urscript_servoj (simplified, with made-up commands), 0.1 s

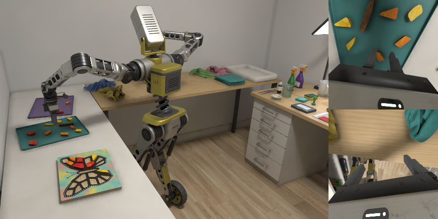R joints -8 110 27 121 -64 95 -142, 321 -337 257, 0 0 -100, 0 -100 0, 110. L joints 18 115 -52 101 111 -56 -116, 262 563 72, 0 0 -100, -97 25 0, 35. Torso joints 393. Base. Camera -1119 1179 750, 62 -68 -39, -74 -67 1
right: servoj([-0.1395, 1.9221, 0.4670, 2.1035, -1.1104, 1.6509, -2.4810])
right: rq_move(0)
left: servoj([0.3110, 2.0047, -0.9086, 1.7567, 1.9450, -0.9808, -2.0179])
left: rq_move(173)
set_torso([0.393])
set_base([0.000, 0.000, 0.0000])

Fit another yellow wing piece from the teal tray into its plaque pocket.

left: servoj([0.2381, 1.7644, -0.6183, 1.6042, 1.7644, -1.1972, -2.1832])
